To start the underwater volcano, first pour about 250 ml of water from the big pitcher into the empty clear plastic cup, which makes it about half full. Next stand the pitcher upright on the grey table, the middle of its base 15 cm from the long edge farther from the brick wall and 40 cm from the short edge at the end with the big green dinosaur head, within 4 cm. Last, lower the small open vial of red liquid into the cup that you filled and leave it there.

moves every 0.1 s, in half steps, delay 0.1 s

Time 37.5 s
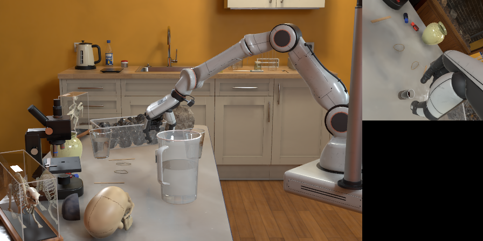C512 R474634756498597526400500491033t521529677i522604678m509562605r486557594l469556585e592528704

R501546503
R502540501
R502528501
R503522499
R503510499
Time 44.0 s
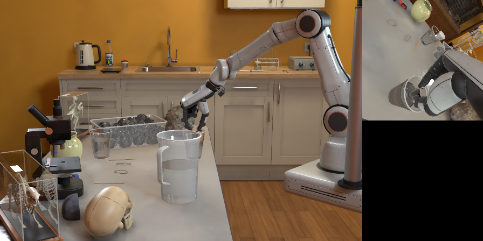C512 R512625773503596526401500511011t522542676i522585678m509564590r486561579l469559573e615515700

R503512499
R501506498
hold
hold
hold
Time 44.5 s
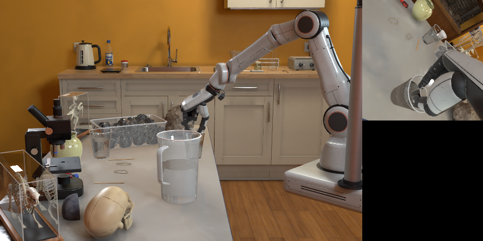C512 R512628773503596526401500511011t522542676i522585678m509564590r486561579l469559573e614515700

Rt501506499i501494499
R503498499t500501500i500499500
Rt500499500i500501500
Rt500499500i500501500
Rt500498499i499502499
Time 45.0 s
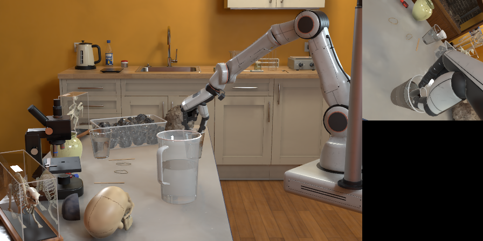C512 R512628773503596526401500510014t522540677i522587679m509564590r486561579l469559573e614515700

Rt500497500i499503500
Rt500496500i499507499m500500503r500500504l501498503
Rm500498510r500498505l501496505
Rt500496500i500503499m500500508r500497510l501498507
Ri500501500m500500504l500499504
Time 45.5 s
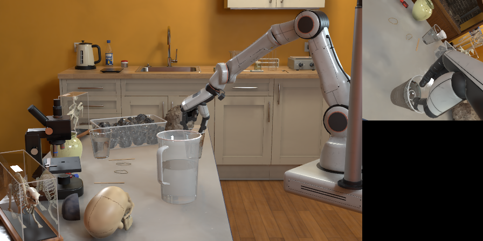C512 R512628773503596526401500511018t522538676i522593678m509562596r486559584l470556577e614515700

Rt500500501m499500508r500499508l500500507
Rt500503500i500498500m500499507l501499505
Rt500508499i500494499m500500502r500500499l501500500
Rt501511498i501490498m500500495r500500496l501501496
Rt499498500i499502500m500500502r500500501l500500501
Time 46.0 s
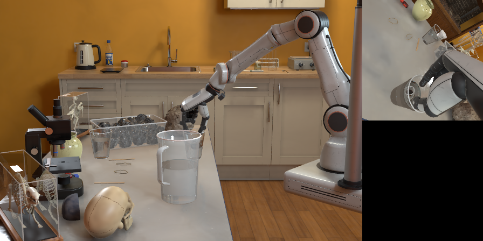C512 R512628773503596526401500511008t522545675i522587677m509562601r486558590l470556581e614515700

Rt499494501i499506501m500500503l500500503
R503496499
R503488499t500498501m499500502
R503476499
R502456501
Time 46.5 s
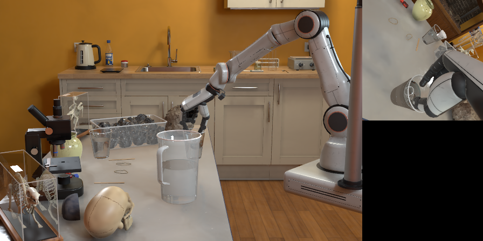C512 R512626773503596526401500510016t521540677i522593678m509562605r486558594l470556584e615515700

R503438499
R508426495
R512420493
R516420489
R520424487i501500500
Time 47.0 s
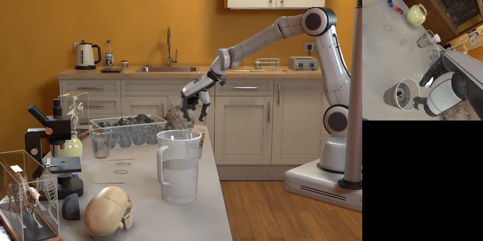C512 R513609772502596527401500510016t521540677i522593678m509561606r486558594l470556584e622511694

R521428485
R519440486
R514458490498502499500
R508476495
R506488499
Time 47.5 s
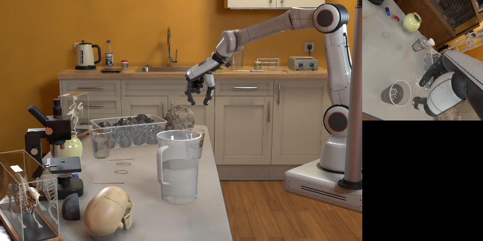C512 R518593768502596526401500511016t521540677i523593678m508561606r486558594l470556584e628510689

hold
hold
hold
hold
hold
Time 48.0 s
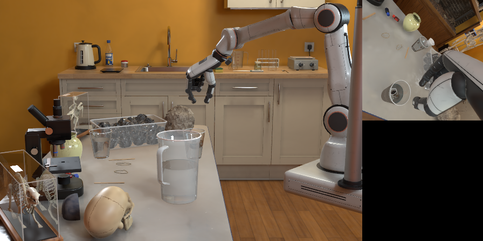C512 R518593768503597526401500511016t521540677i523593678m508561606r486558594l470556584e628510689

R500500500
hold
R501498498
hold
Ri499500500
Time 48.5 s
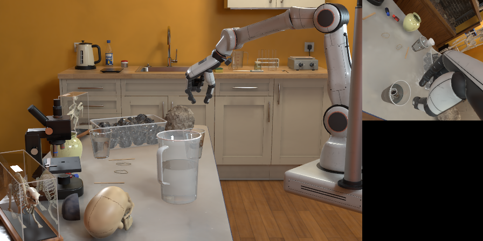C512 R518593768503597526401500511016t521540677i523593678m508561606r486558594l470556584e628510689

hold
hold
hold
hold
hold
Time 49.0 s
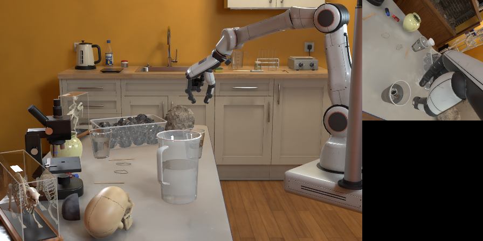C512 R518593768503597526401500511016t521540677i522593678m508561606r486558594l470556584e628510689

Rm499500500
hold
hold
Ri500501500
hold
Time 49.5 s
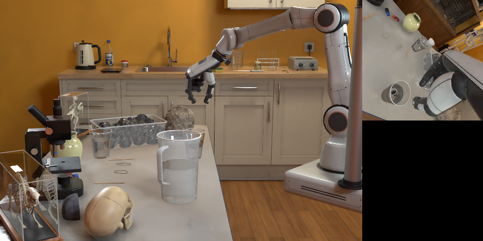C512 R518593768503597526401500511016t521540677i522593678m508561606r486558594l470556584e628510689

Ri501501500m499500500
hold
Rm499500500
Ri501500501m498500500
hold
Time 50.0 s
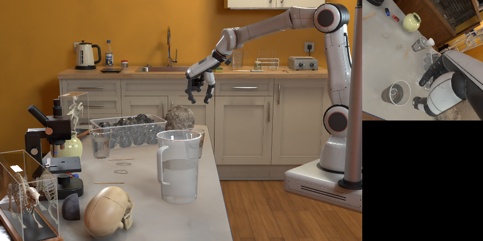C512 R518593768503597526401500511016t521540677i524593678m507562606r486558594l470556584e628510689

Ri501500500
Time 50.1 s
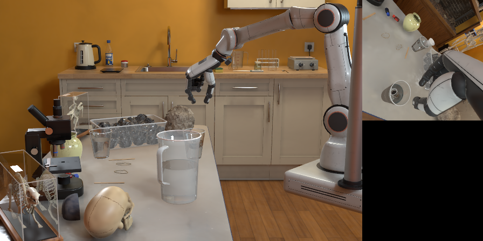C512 R518593768503597526401500511016t521540677i525593678m506562606r486558594l470556584e628510689

hold
Ri501500500
Rm499500500
hold
hold
Ri500501500m499500500
hold
Ri500501500m499500500
Ri501500500m499500500
Rm498500500
hold
hold
Ri500501500
Rm499500500
Ri500501500m498500500
Ri501500500
hold
Rm498500500
hold
Rr499499500
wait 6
Rr499500500
done
